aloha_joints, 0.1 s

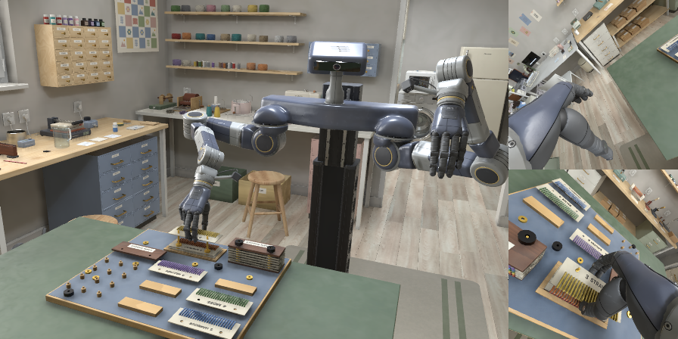R joints 89 93 -99 123 62 -51 45, 416 -315 905, 0 0 -100, 100 0 0, 54, tips 16 12 124, 24 82 126, 6 82 125, -10 43 57, -22 41 52. L joints 60 100 -33 91 80 -115 26, 443 322 1212, 0 0 -100, -100 0 0, 96, tips 15 12 123, 21 -106 124, 4 -106 125, -13 -107 122, -28 -104 102. Torso joints 516. Base. Camera 1509 271 1482, -90 -34 -29, -36 93 3
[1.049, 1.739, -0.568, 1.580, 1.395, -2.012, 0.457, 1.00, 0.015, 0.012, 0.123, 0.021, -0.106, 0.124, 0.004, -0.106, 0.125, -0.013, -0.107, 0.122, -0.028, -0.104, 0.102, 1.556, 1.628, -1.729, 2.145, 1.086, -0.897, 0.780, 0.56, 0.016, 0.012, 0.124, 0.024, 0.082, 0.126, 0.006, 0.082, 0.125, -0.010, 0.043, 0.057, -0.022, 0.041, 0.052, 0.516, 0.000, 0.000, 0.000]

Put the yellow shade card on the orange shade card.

[1.049, 1.739, -0.568, 1.580, 1.395, -2.012, 0.457, 1.00, 0.015, 0.012, 0.123, 0.021, -0.106, 0.124, 0.004, -0.106, 0.125, -0.013, -0.107, 0.122, -0.028, -0.104, 0.102, 1.561, 1.628, -1.730, 2.146, 1.088, -0.894, 0.775, 0.41, 0.015, 0.019, 0.124, 0.024, 0.078, 0.125, 0.006, 0.078, 0.125, -0.010, 0.043, 0.057, -0.021, 0.040, 0.053, 0.516, 0.000, 0.000, 0.000]
